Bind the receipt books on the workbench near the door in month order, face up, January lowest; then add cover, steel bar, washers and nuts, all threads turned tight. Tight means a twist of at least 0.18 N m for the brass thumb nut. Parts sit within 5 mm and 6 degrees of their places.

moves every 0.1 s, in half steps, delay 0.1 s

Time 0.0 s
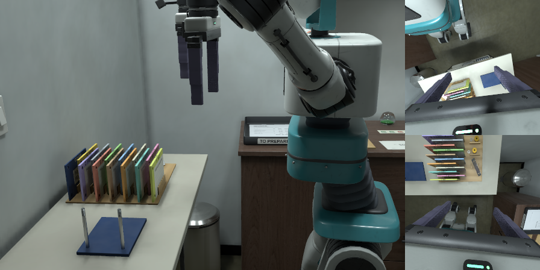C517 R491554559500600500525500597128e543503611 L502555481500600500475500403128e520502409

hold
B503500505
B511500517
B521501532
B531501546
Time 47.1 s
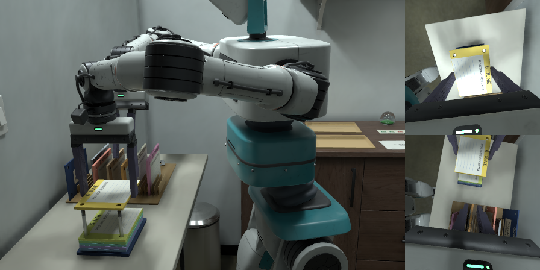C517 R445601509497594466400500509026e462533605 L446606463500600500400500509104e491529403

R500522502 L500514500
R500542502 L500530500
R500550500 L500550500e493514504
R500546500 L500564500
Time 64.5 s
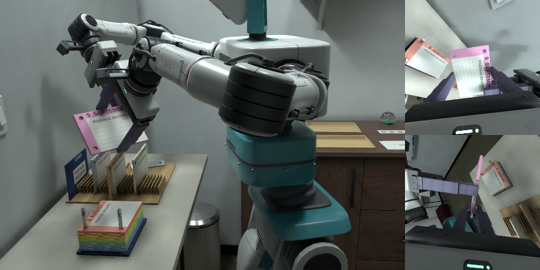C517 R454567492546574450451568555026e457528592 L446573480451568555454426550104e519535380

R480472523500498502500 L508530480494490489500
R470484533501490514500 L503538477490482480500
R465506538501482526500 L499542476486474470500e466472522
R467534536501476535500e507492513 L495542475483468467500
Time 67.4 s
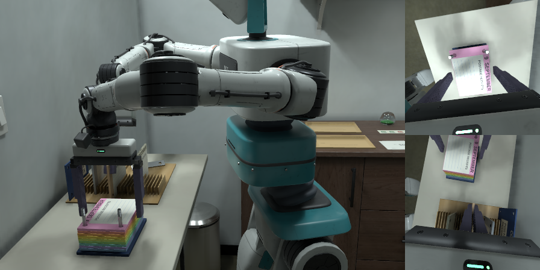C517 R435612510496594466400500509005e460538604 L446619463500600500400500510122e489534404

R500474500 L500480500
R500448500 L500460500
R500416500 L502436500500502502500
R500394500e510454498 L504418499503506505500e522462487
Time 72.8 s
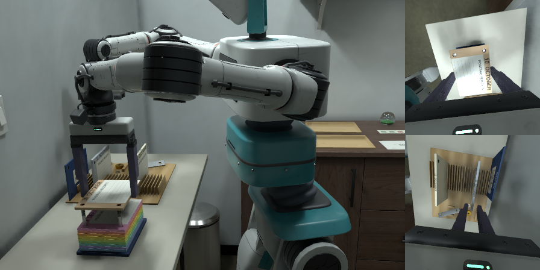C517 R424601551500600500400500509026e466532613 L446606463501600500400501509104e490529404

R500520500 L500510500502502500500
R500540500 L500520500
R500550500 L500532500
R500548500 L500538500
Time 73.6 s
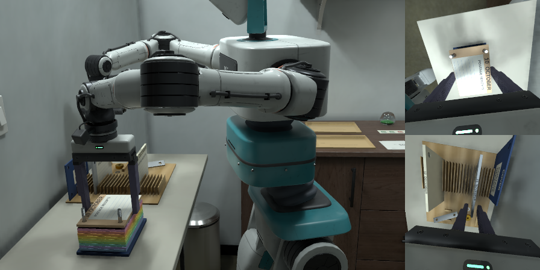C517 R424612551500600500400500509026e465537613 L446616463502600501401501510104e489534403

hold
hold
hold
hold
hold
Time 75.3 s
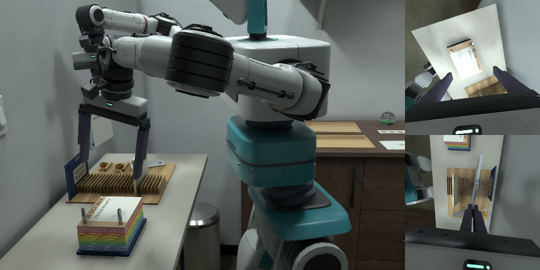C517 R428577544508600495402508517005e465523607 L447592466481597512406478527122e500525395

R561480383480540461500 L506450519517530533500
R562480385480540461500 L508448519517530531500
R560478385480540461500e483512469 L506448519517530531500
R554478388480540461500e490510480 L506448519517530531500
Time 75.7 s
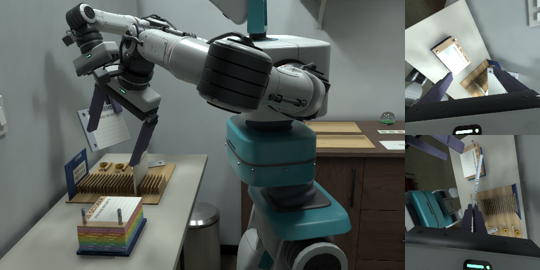C517 R443572515534590473421543544005e460524597 L448578471460585534427448545122e512528385

R549480396480536465500e491516486 L507450521517528531500
R539484416484528473500e492518491 L501466526514524528500
R528488441488522480500e496512499 L492486530511520522500
R514494470494512489500e498508500 L483506528506512511500
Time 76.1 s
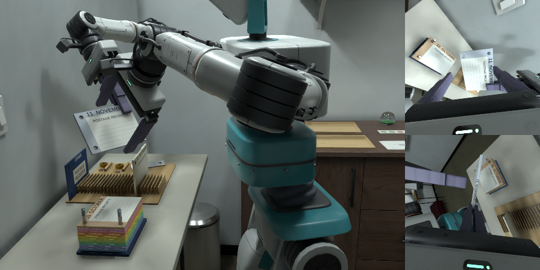C517 R453567494545576453447565554005e457527592 L449569476451570551451429550122e522534379

R502498491497504496500 L482520522
L488516513502500500500
hold
hold
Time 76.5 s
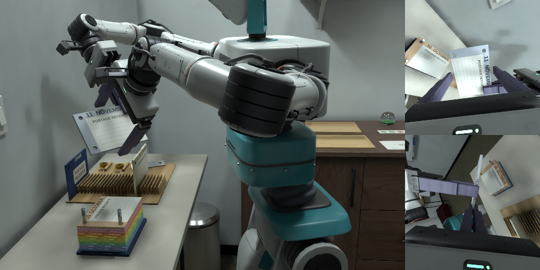C517 R454567492546573450451568554005e457528592 L446572480451568555455427550122e519536380

hold
L500500500500500500479
hold
hold
hold
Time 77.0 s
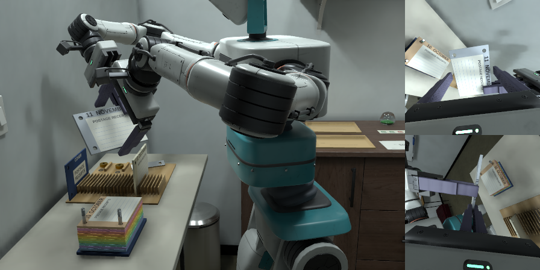C517 R454567492546573450451568554005e457528592 L446572480451568555455426550122e519536380

hold
hold
R500500500500500500521
L500500500500500500496
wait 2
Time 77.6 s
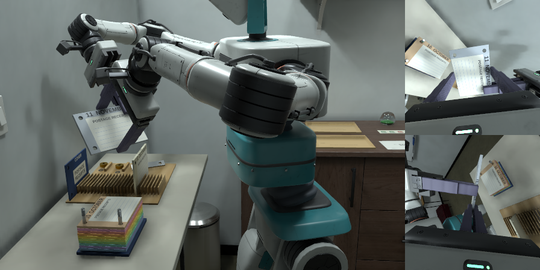C517 R454567492546573450451568554005e457528592 L446572480451568555455426550104e519536380

hold
hold
R498498502 L502502498500498500500
R490484512 L506516489497496496500
R481470526500498502500 L508530480494492489500
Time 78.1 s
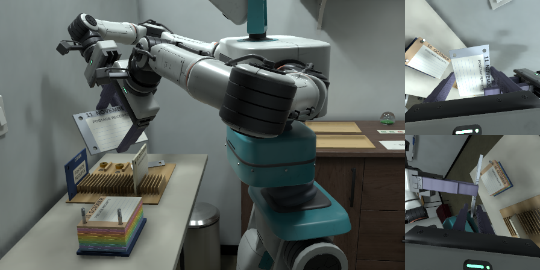C517 R454567492546573450451568554026e457528592 L446573480451568554454426550104e520536380

R481482553504488511500 L503538477490482480500
R486508579511478522500e514484526 L497542476486472470500
R497538593514470530500e518486537 L495542477483468467500
R506558595518464535500e519494541 L497544474480468465500
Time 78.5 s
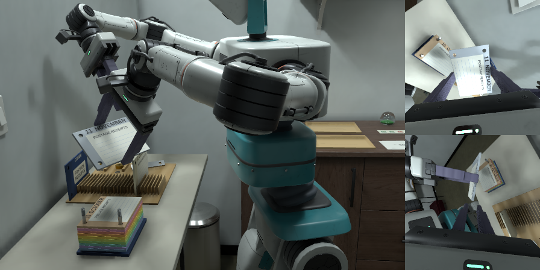C517 R450563501544577455443563553026e459525596 L447579475454576545441435549104e516534382

R508566596520460537500e520502545 L497544474480468465500
R508566596520460539500e524500548 L497542474482466465500
R506566597520462539500e529502551 L499542476482466465500
R506564595520462537500e530510553 L499540476482468465500e451482547
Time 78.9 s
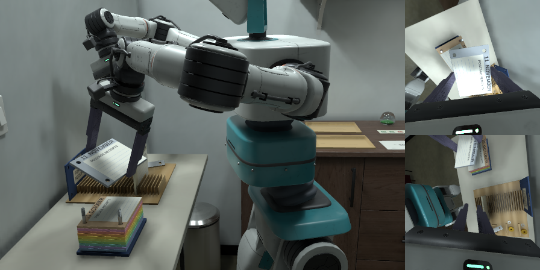C517 R452578525527594479413533537026e464525606 L446590469471593521413465535104e504529390

R504564589520464535500e532514553 L499542478483470467500
R504566579517468531500e531520549 L500542480483472469500
R503564551510478520500e519524531 L501548485487480478500
R501558524506490509500e507518515 L500546492494488489500
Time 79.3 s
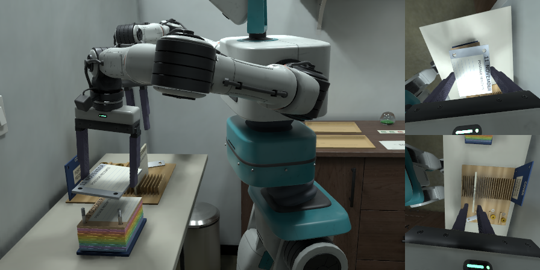C517 R453593545504600497401504514026e471529618 L446600464494600504401494515104e493527401

R502534508e501510506 L501530494497494496500
R502510500 L500508498
hold
R500500500
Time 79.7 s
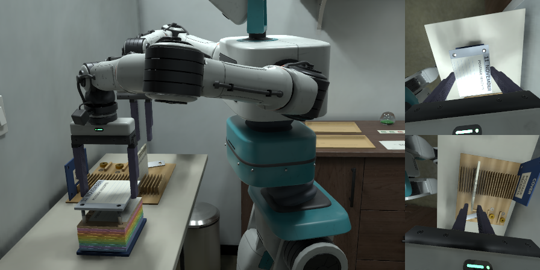C517 R453601548500600500400500509026e472531621 L446607463499600500400499510104e491529403

hold
hold
R500520500 L500516500500500498500
R500542500 L500532500
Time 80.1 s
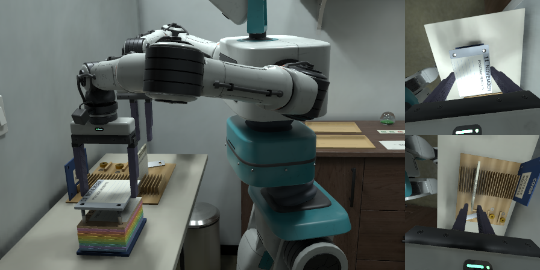C517 R453601548500600500400500509026e472531620 L446606463499600500400499510104e491529403

R500552500 L500542500
R500546500500500500474 L500538500500502500518
R500528500 L500524500
hold
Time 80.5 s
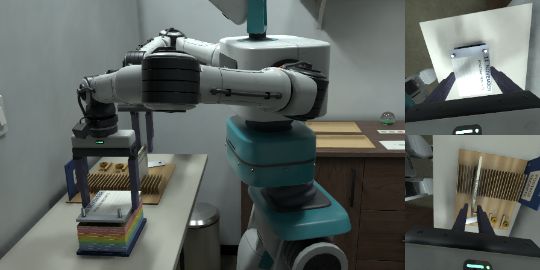C517 R453611548500600500400500509026e471536620 L446614463501600500401501511104e489533403

hold
L502500500
hold
R500496500 L500496500
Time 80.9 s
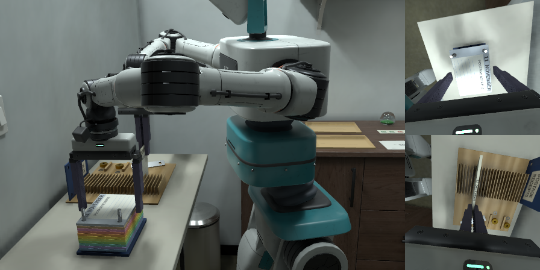C517 R453612548500600500400500509005e471536620 L446615463500600500401500511122e489534403

R500474500 L500482500
R500446500 L500462500500500502500
R500414500 L502440502503504505500e516470490
R500392498 L504424501506508509500e525464484
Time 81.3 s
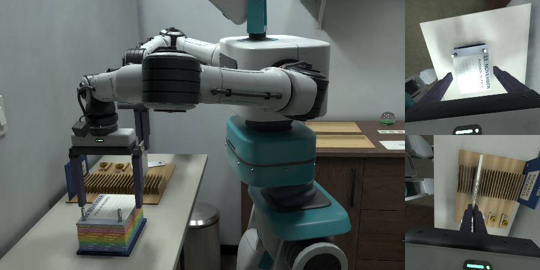C517 R453608548500600500400500509005e472534620 L446613463500600500401500511122e490532403

R502382489499502496500e505448487 L509416502510516518500e540470469
R503386475496508491500e499450476 L511416506514526528500e556478454
R504420440489522478500e478466456 L514424507515530532500
R505458407483534467500e463484442 L514434509517530531500
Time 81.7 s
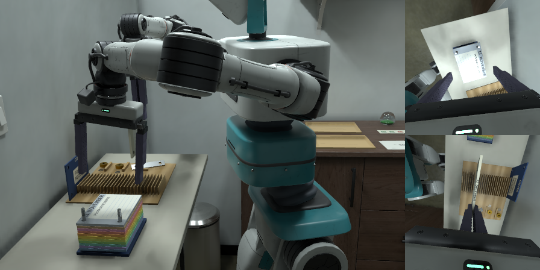C517 R453584546502600499401502511005e473524618 L447596464489599506403488520122e499525396

R502478391482540461500e458498437 L508442511517530531500
R503482389480540461500e464506444 L507446513517530531500
R503480389480540463500 L507448521517530531500
R502478391480540463500 L505452525517530533500
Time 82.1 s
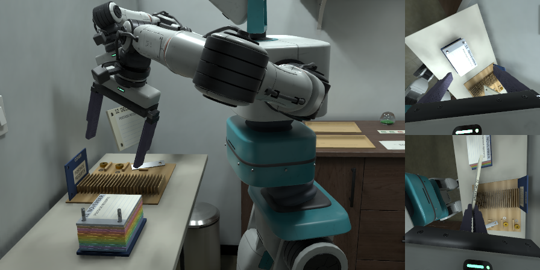C517 R454573523528594481413533537005e464522604 L450579466466590526419458540122e513527385

R500480396480540463500 L500458529517530533500
R498480402481536467500e481522469 L494466532517528531500
R498484423484528475500e486514474 L489482537514524526500
R499490447490520482500e493510485 L486498538510520520500
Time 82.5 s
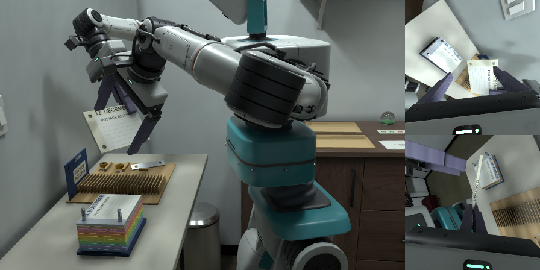C517 R454569502542582461436558551005e458526594 L450571472454577544440437549122e522533380

R499496474494512491500 L480512533506510511500
R498498492 L483520524
L488514513
L496506503
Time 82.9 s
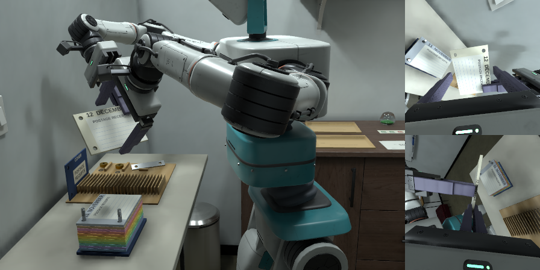C517 R454567492546574450450568555005e457528592 L447571479450568554454427550122e520536380

hold
hold
L500500500500502500479
hold
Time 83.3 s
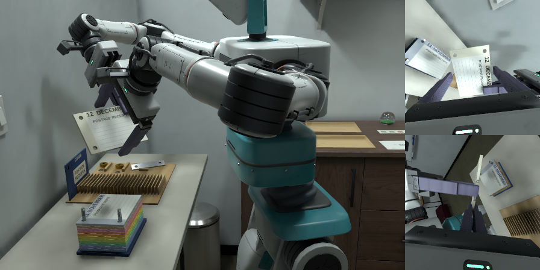C517 R454567492545574450450568554005e457528592 L446572480450568554454427550122e519536380

hold
hold
hold
L500500500
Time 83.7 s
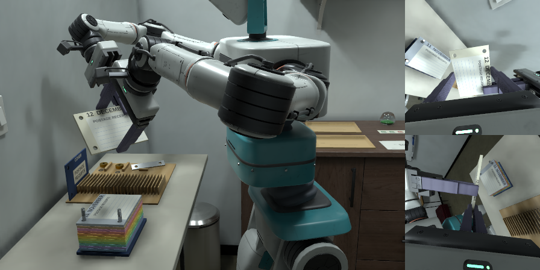C517 R454567492545574450450568554005e457528592 L446572480451568554455427551104e519536380

R500500500500500498521 L500500500500498500496
hold
hold
hold
hold
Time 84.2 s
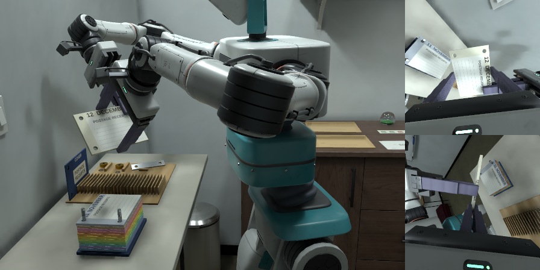C517 R454567492546573450450568554006e457528592 L446572480451568554454427550104e519536380

hold
R498496502 L502502498
R488482513 L506516489497496496500
R476470523501498504500 L508530480496490489500
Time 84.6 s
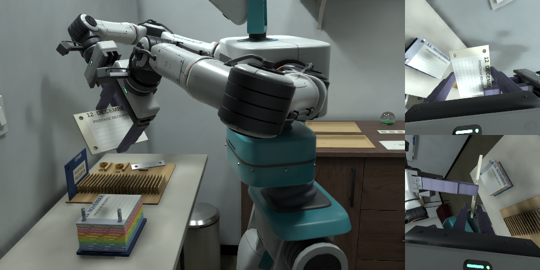C517 R454567492546573450451568554026e457528592 L446573480450568554454427550104e519536380

R456484534501490514500 L503538477492482479500
R437508540501482526500 L499542476486474470500
R428538538502476538500e499496494 L495544475480468465500e449466531
R427558532503472544516e499500496 L495544475480468463500e445464538
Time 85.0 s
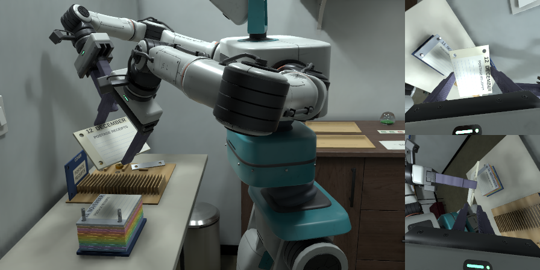C517 R445564499541578453440562551026e458526592 L447581475455578543437438547104e516535382

R426566528504468546500e498506498 L497542474482468465500
R424568526502468549500 L499542474482466465500
R424564526502470549500 L499542474480466463500
R424564528504470546500 L499542476480468465500
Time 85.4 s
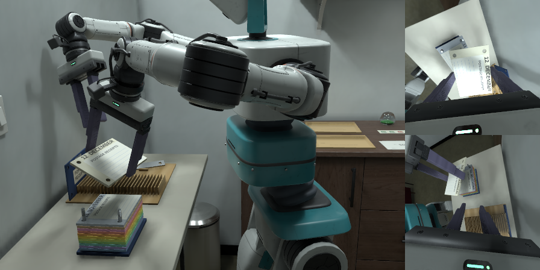C517 R430576505524589462415539536041e457528592 L446589470469592523415462537104e504528391

R426566528503472544500 L499542478483470467500
R433568522501474543500e503522524 L500542480485472468500
R456566513500482529500e501520516 L499546486489480478500
R481556506501492514500 L500546492493488487500
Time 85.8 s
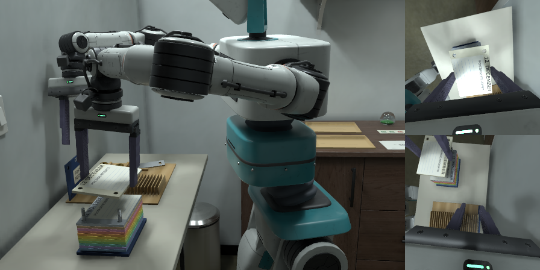C517 R412593511497594466401502513042e457533595 L446600464495600503401495515104e493528401

R494534501 L501528496
hold
L500500500
hold
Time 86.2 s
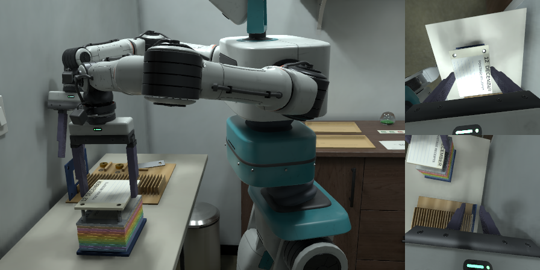C517 R409601512493594466400496509042e457536597 L446606463501600500400501510104e490530403

R500504500 L500502500
R498520500 L500512500
R498540500 L500526500500502500500
R496550501 L500534500e495510503
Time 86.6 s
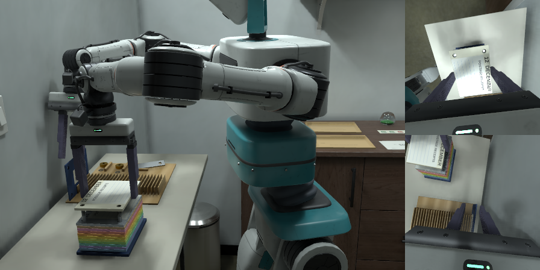C517 R409603512493594466401496509042e457537597 L446608463501600500400501510104e490531403

R498548500500500500460 L500532500500500500518e496506503
R500528500500500500460 L500518502500500500500e496506503
R500508500500500500460 L500506500
hold
